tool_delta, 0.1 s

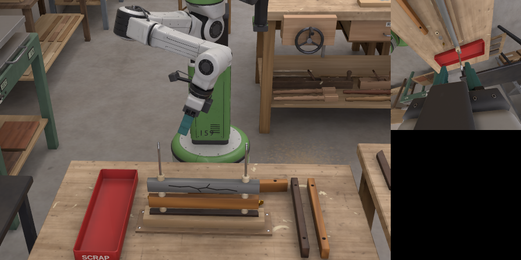R -50 844 1382, -35 93 4, -21 -3 -98, 43. Base. Camera 1967, -1 53 85, 100 2 0

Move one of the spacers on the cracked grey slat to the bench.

R455509522498497487500 B500500500
